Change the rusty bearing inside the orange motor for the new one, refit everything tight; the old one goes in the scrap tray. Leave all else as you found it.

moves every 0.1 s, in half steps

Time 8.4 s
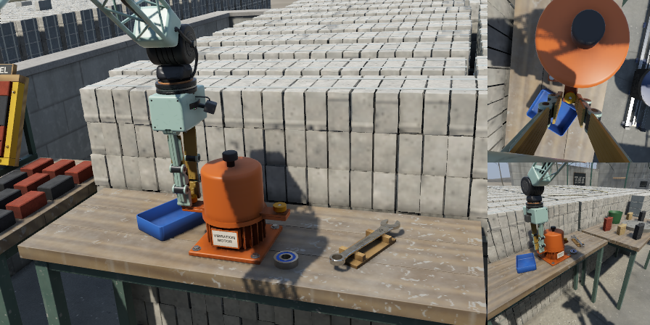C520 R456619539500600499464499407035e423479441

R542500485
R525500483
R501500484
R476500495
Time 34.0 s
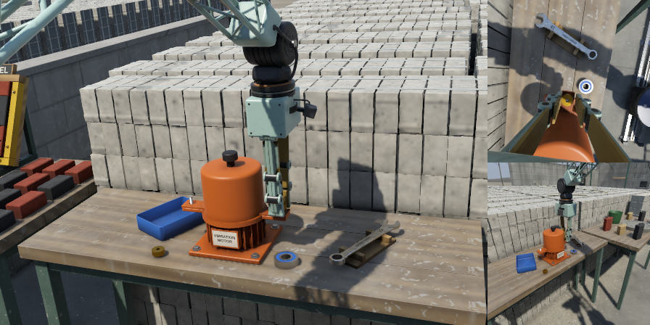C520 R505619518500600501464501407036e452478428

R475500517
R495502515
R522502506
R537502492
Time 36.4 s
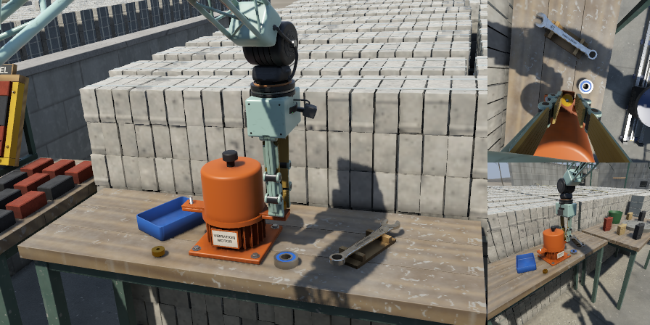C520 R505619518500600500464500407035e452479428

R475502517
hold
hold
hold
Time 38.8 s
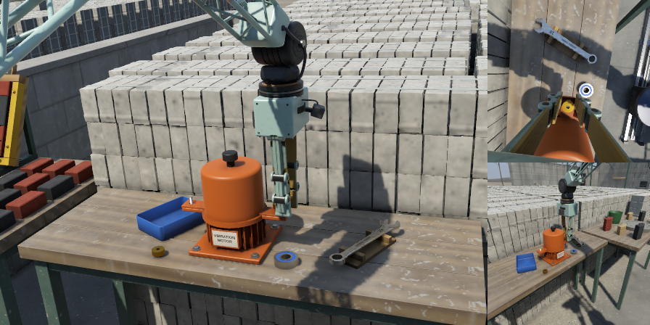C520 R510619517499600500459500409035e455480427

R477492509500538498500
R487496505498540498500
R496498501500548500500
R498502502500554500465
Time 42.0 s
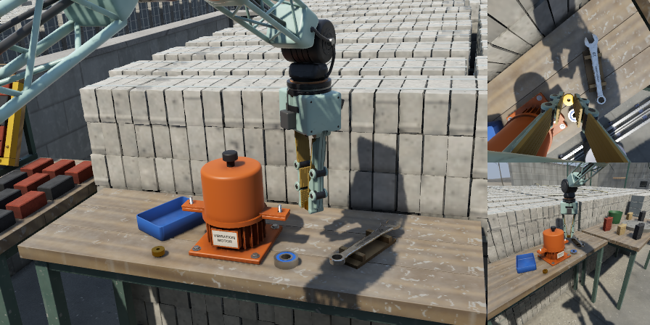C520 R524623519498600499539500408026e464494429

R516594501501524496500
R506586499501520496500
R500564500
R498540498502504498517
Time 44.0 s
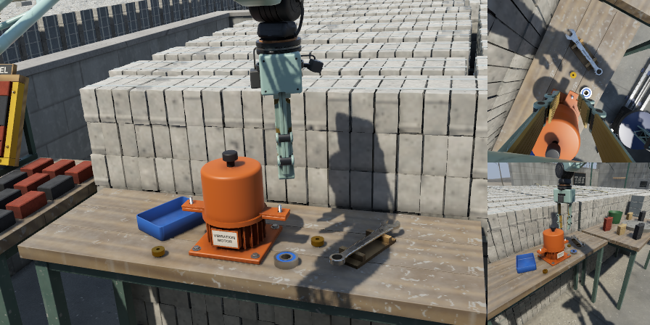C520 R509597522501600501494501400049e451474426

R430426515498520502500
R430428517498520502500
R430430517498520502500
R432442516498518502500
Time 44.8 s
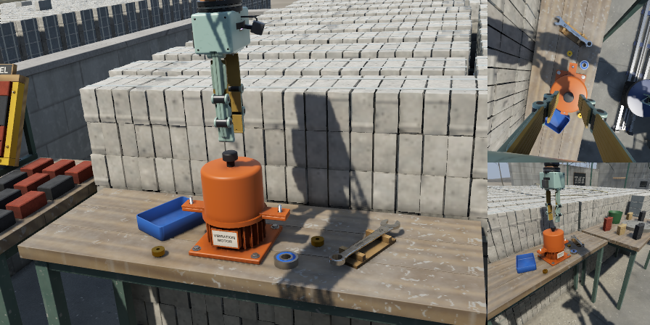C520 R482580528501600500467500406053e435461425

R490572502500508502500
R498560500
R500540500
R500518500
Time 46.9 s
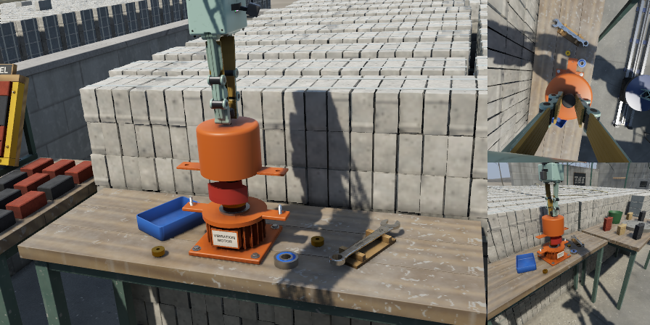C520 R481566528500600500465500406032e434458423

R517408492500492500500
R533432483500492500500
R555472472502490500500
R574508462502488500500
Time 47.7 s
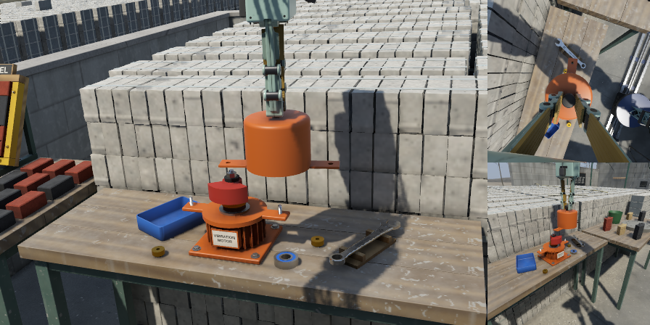C520 R507564515499600500480499402032e447458416

R592542450502488498500
R590540451500488498500
R592540452500488498500
R593542454500488498500
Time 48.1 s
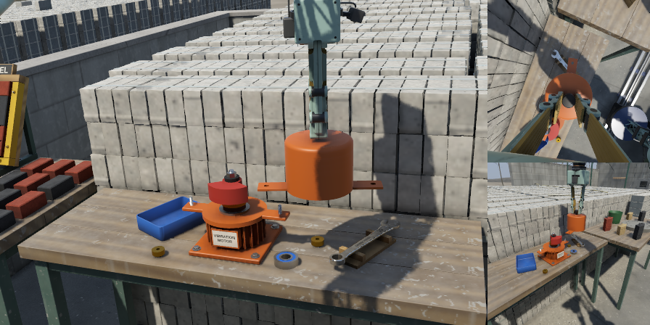C520 R529575504499600500490500400032e459463412

R592542452500488498500
R590542453500488498500
R590542453500488498500
R592542452500488498500
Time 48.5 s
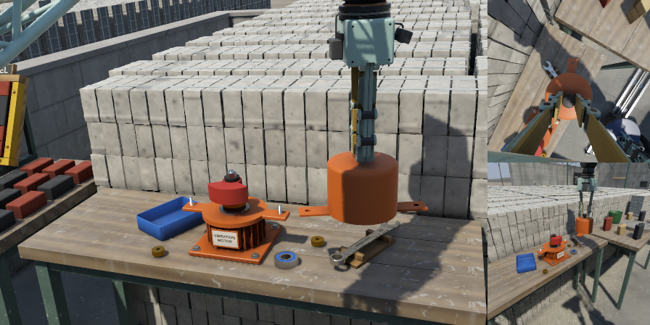C520 R549585494499600500500500400032e471471409

R590542453500488498500
R588544453500488498500
R579558459502488498500
R565576468502488498500
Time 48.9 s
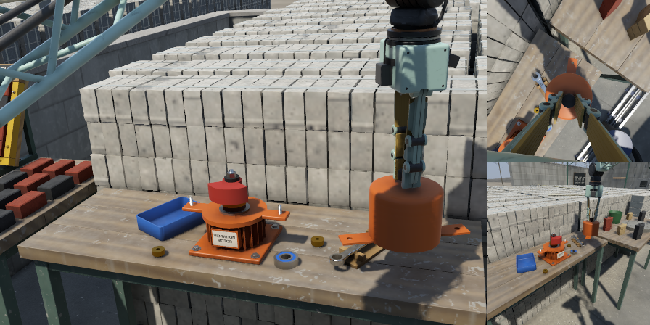C520 R567596485498600500509500400032e484483406

R539588480499488496500
R515588493499490496500
R500566500499494496500
R498544500500498498520
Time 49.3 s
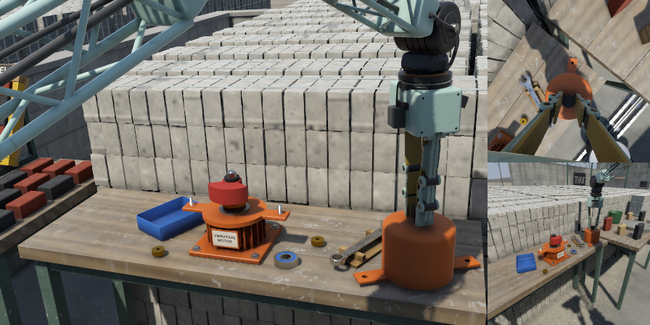C520 R571614483500600500515500401032e489491406

R496516501
hold
hold
hold
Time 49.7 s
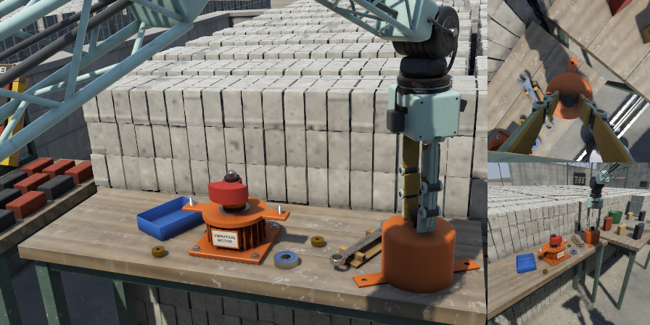C520 R570615483500600500515500401052e489492407

hold
hold
hold
R500470500
R500442500500504500500
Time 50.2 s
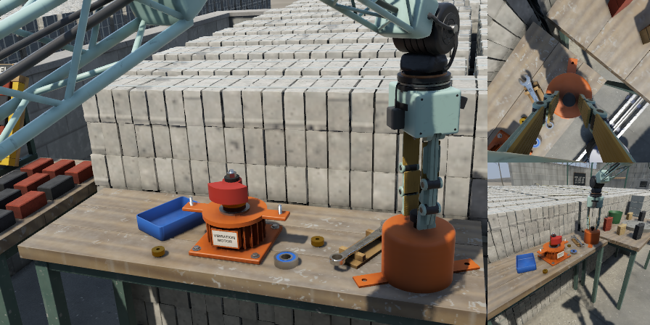C520 R570611483500600500515500401052e488491406

R498438500500518500500
R498462502500532500500
R497476505500540502500
R493474508500540502500
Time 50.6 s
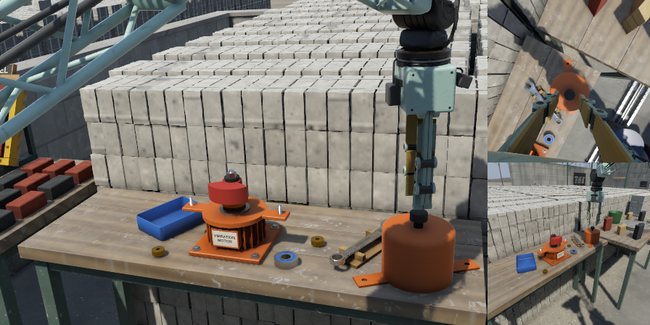C520 R570602484500600500491500400052e487487405

R490476512500540500500
R485486517498540500500
R482492520498538500500
R480500521500538500500
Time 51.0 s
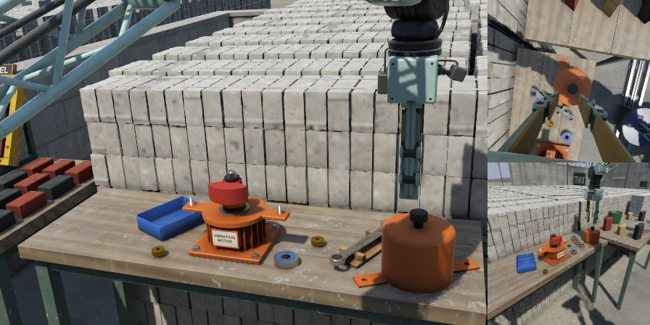C520 R566599487500600500463500407052e485486407

R482504520500538500500
R482506520500540500497
R482512522500540500500
R482510520500538500500
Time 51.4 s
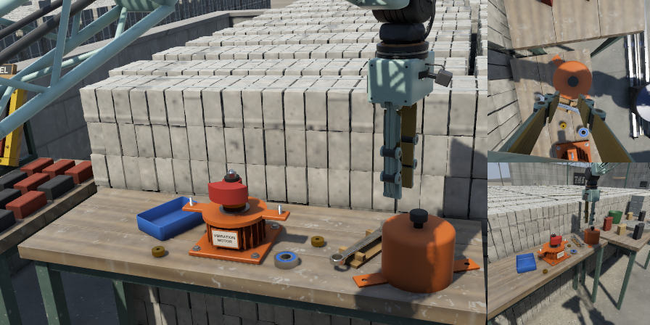C520 R562601492500600499437500422049e483487410

R484510520502538500500
R484514520502538500500
R481512518500538500500
R482512520500540500500
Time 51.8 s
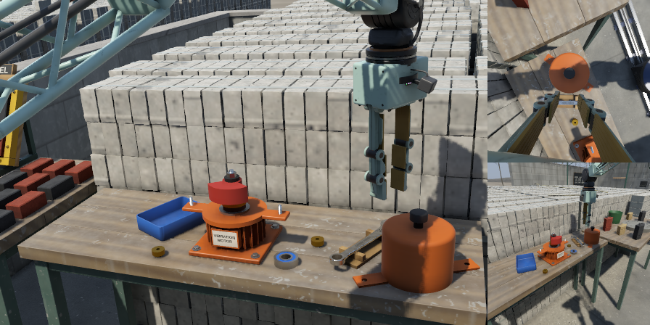C520 R559603496500600500417500444049e481488412

R484514520500540500500
R483514518500538500500
R483516518500538500500
R483514518502538500500
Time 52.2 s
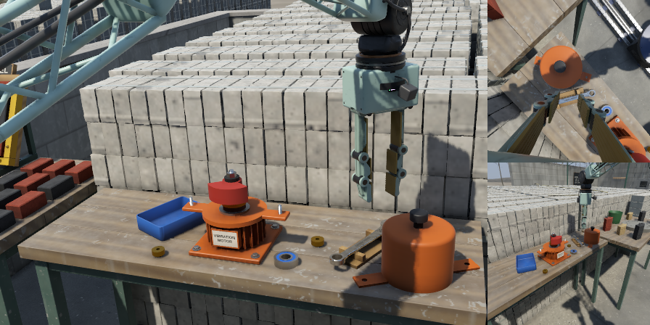C520 R555607500500600499405500470049e479490415

R485516517502538500500
R487518515500538500500
R487522515500540502500
R487524515500540502497
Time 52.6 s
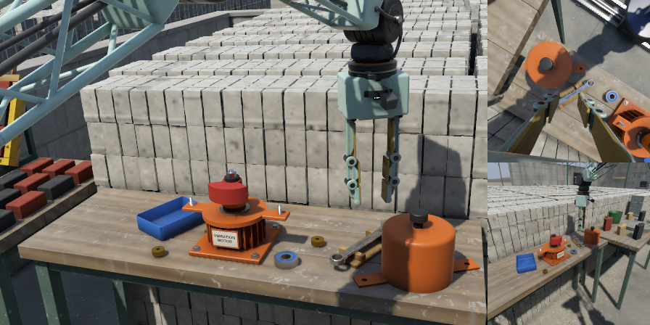C520 R552611503500600500400500500049e478493417

R488524513502538500500
R488524513502538500500
R490524510500538500500
R494526509500538500500
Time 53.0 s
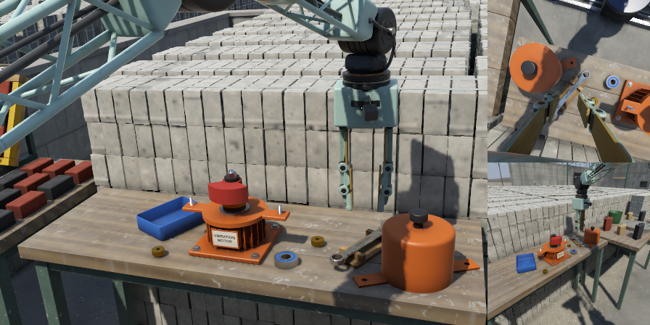C520 R550616506500600500404500528049e477495419

R495528507500538500500
R495526505502540500500
R495528505500540500500
R496528503500538500500
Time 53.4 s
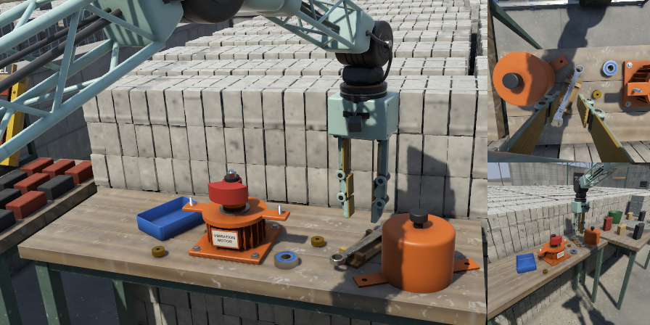C520 R549622507500600500417500555046e477499421

R498528502500534500500
R500522500502530500500
R500514502502522500500
R500508500500512500500
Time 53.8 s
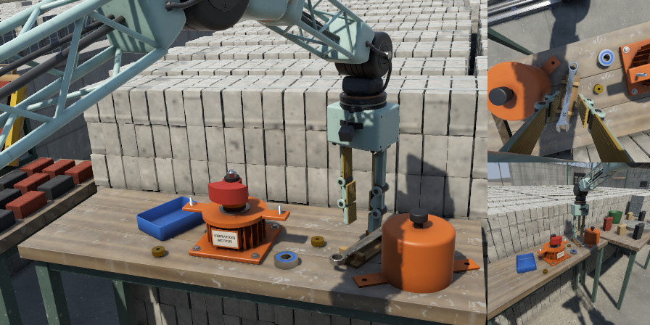C520 R549626507500600500429500571046e478501422

hold
hold
hold
R499512496
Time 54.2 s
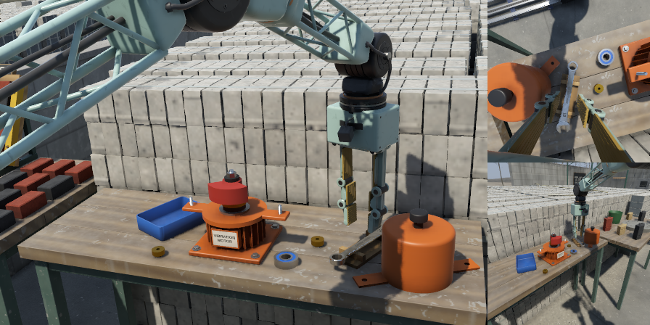C520 R549627507500600500430500571046e478501422

R498524492500502500494
R498538492
R500542498500502500490
R500542500
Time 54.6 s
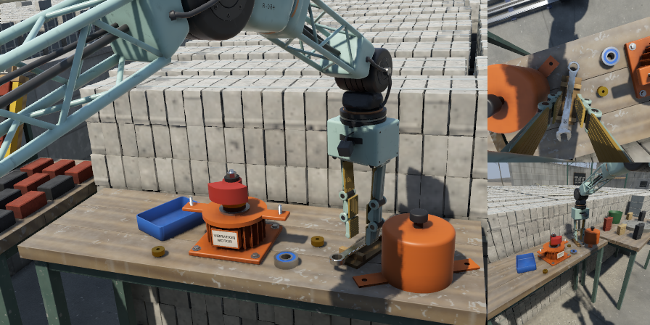C520 R548635506499600500431500572036e479504422

R500538500
R500520500
hold
hold
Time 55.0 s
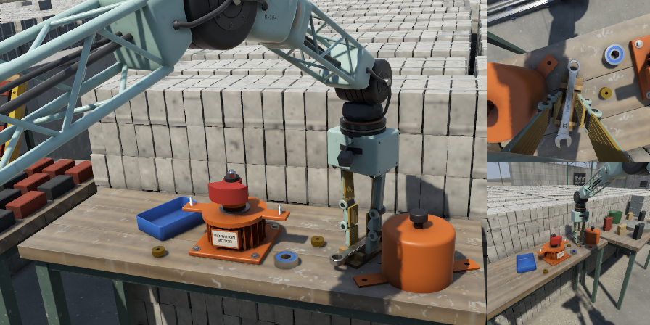C520 R548638506499600500431500572036e479507423

R500500500500500498464
hold
R500500500
hold
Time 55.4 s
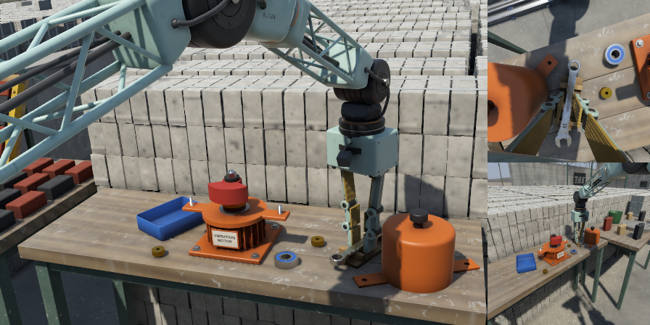C520 R548638506500600499431501572020e479506423

hold
hold
hold
hold
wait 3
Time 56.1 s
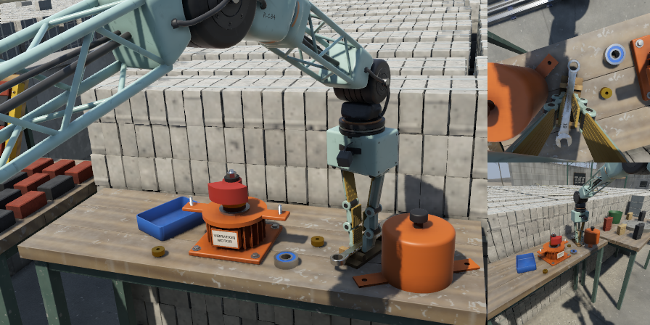C520 R548638506500600499431501572018e479506423

R498470500500492500500
R496440499500482500500
R487416497500472500500
R479418496500464502500
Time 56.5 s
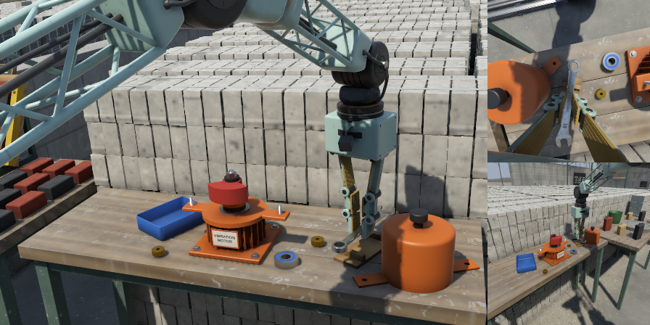C520 R547628505501600500423500563018e477498421

R466422493500460502500
R453428489498462500500
R440440488498462500500
R434448487498462500500
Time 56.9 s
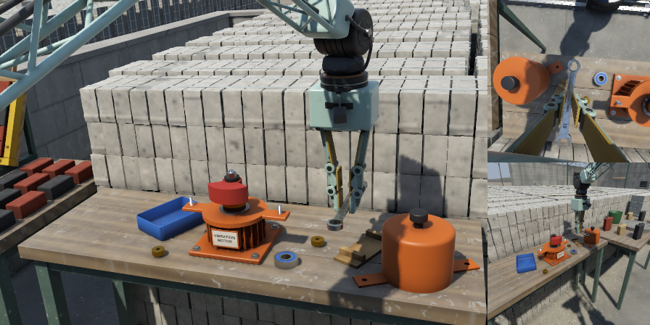C520 R538613503501600501408501538018e470482418

R431452484498460502500
R429452482496460503500
R427454485496462503500
R427456485496462503500
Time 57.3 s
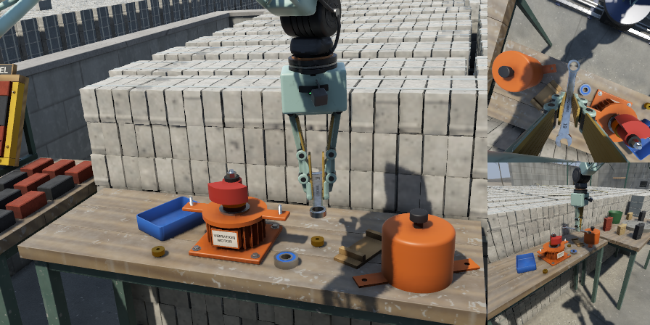C520 R523604500501600501400501509018e460466414

R429456484498462502500
R429458484498462502500
R427466485498462502500
R429482484496462503500
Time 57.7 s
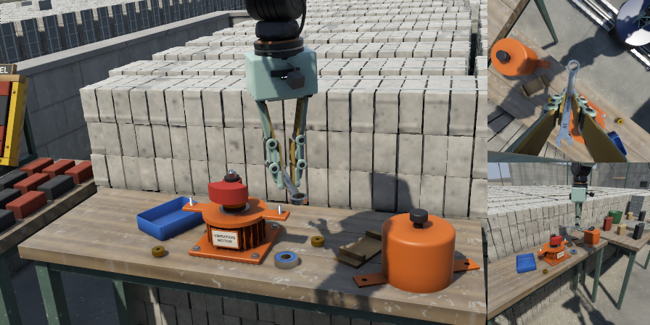C520 R508595496501600501402502481018e450453410

R447514489496464503500
R468542494498468502500
R483542506499482504500
R488520511500494502500
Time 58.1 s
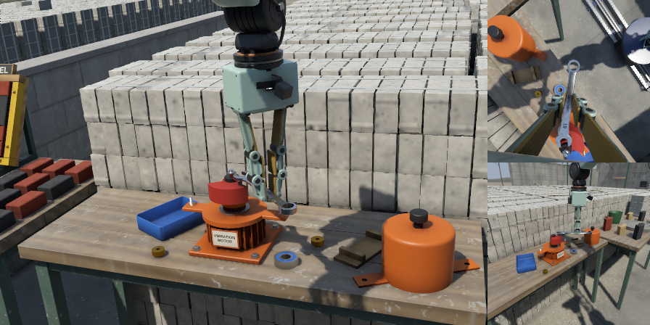C520 R499601495500600500408500460018e446452411

R492500510
R495500505
hold
hold
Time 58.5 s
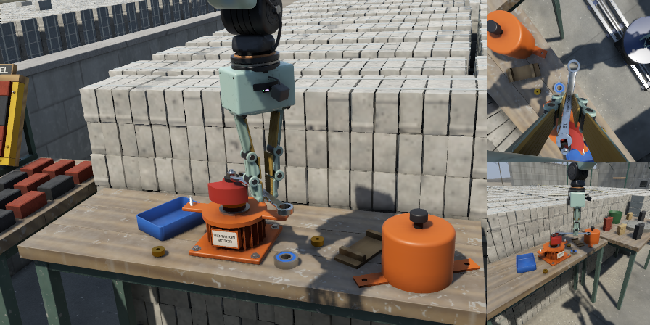C520 R498601496500600500409500459018e446453412

hold
R499500504
R497500507
R496500509500498500500
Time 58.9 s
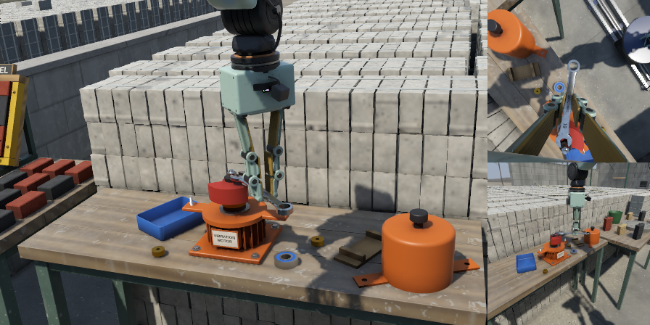C520 R498602497500600500409500459018e446453412

R495500507
R493500508
R493500508
hold
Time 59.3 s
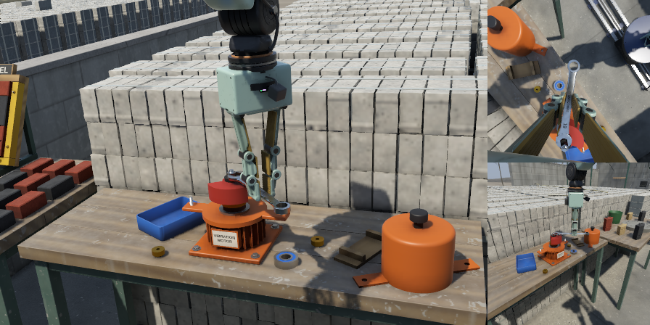C520 R496602499500600500409500459018e445454413

hold
hold
R497498505
R492498510
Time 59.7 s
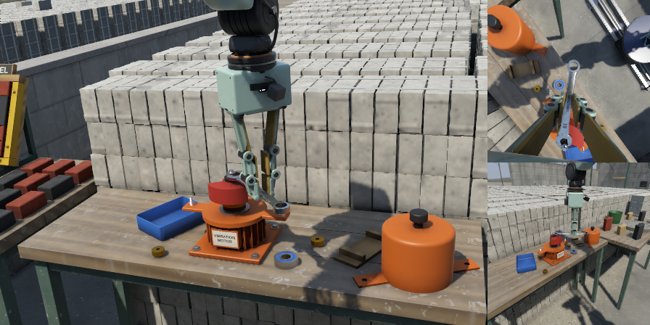C520 R496602499500600500409500459018e445454414

R488500513
R490500512
R492498510
R495498507500498502500
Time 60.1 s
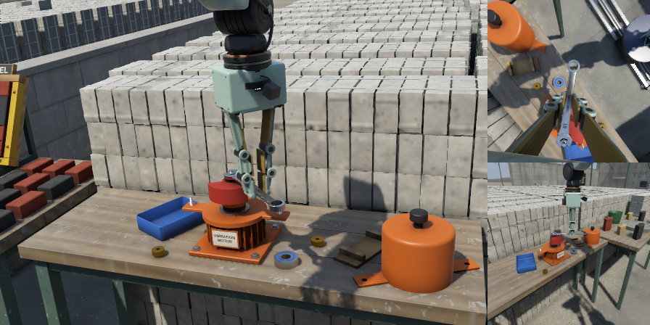C520 R494602502500600500409500459018e444455415

R506498507502490502500
R516500509502482500500
R526498515502472498500
R528498519501466496500
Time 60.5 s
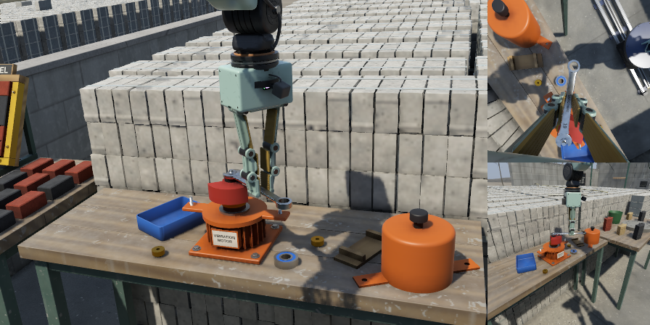C520 R497602504498600499415498448018e446458416

R530498524504462497500
R530500526504462497500
R528500529503462495500
R525500530505462495500
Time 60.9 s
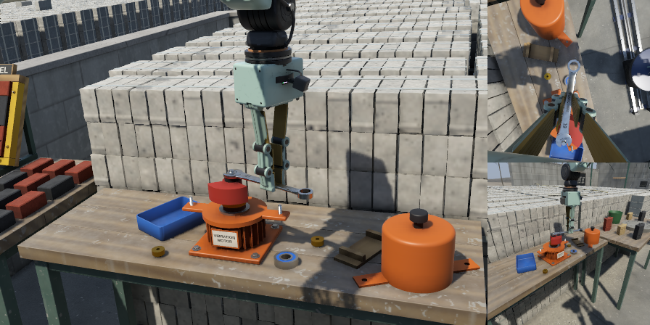C520 R503602509498600498433497426018e450465420

R523500532505462495500
R519500533505462497500
R518500535504462497500
R513500532505466495500
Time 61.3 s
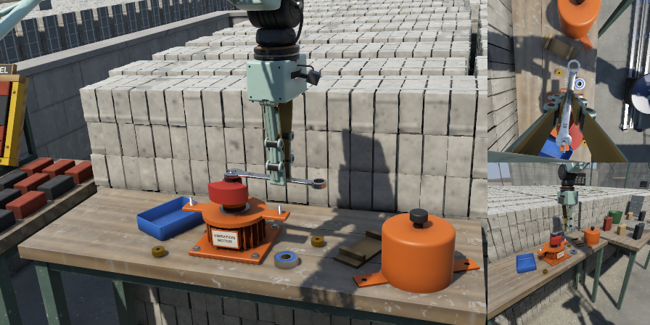C520 R508602516498600498456498410018e452473424

R508500521505478497500
hold
hold
R500498500500500498500
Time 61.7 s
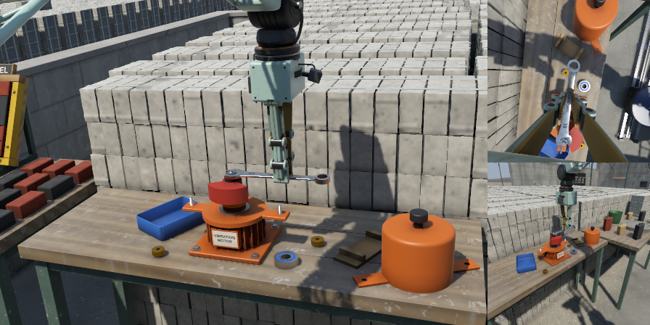C520 R509602519500600501465501406018e452473424

hold
hold
R500500500
R502500502500498500500
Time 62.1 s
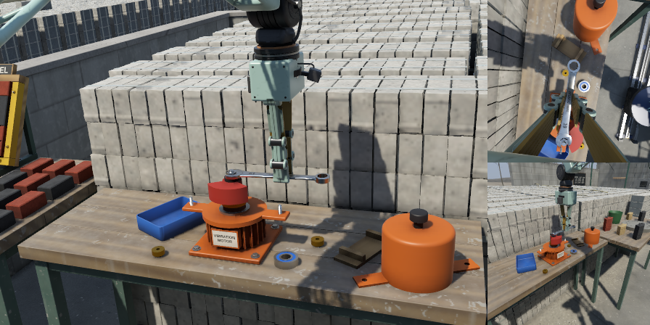C520 R509602519500600500465500406018e452474425

R506500501500500500500
R516498497
R536492495
R550484494502504502500
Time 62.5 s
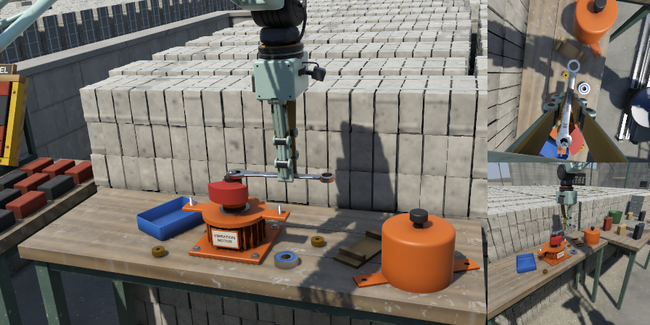C520 R513601518501600500465500406018e454475425

R540474496500516502500
R520464496502530500500
R515460495500536498500
R521468492500538498500
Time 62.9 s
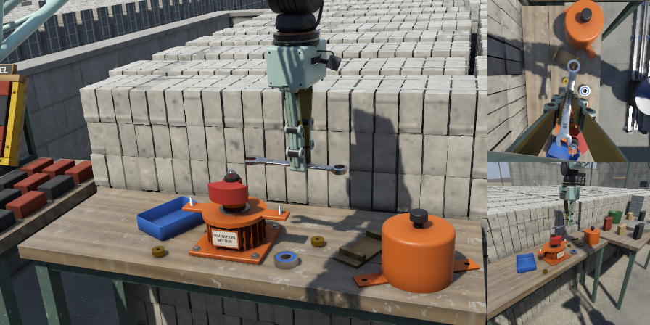C520 R519594517500600501448501414018e457475423

R528488488500538500500
R534504485500538500500
R536514486500538500500
R534520487500538500500
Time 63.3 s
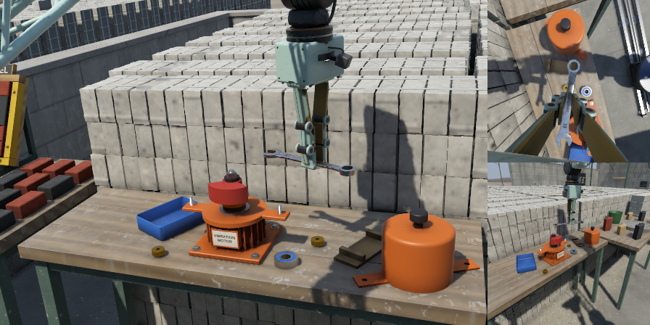C520 R526594515500600500426500433018e461477421

R532520487500538500500
R532520487500538500500
R530522488500538500500
R530524488500538500500
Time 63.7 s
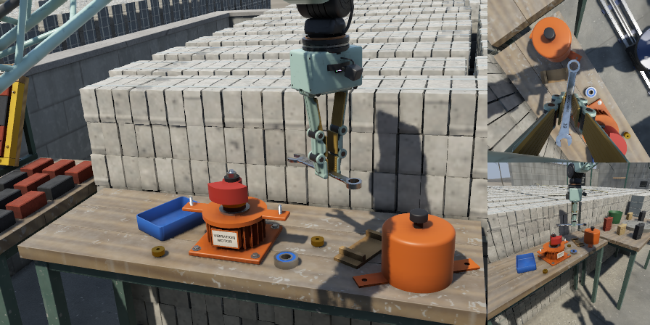C520 R533599512499600500410499457018e466482421

R530526488502538498500
R528528488502538498500
R526528488500538500500
R525528491500538500500
